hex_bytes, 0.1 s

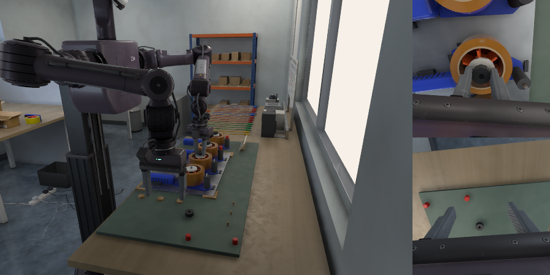R -112 372 638, 0 100 0, -97 0 23, 84. L -32 456 1133, 0 100 0, 88 0 -47, 28. Base. Camera 551, 0 32 95, 100 1 0

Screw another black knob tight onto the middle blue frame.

8008008008008008003B98077F5801801802A89D30800800800
